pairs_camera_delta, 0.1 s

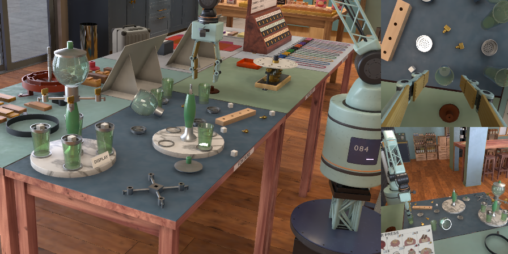R 65 -231 2313, -4 94 35, -90 -19 40, 87. Camera 738, 5 -93 -36

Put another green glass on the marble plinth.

position x=+0 y=+0 z=+0 rotation rx=+0.4 ry=-0.1 rz=+0.4
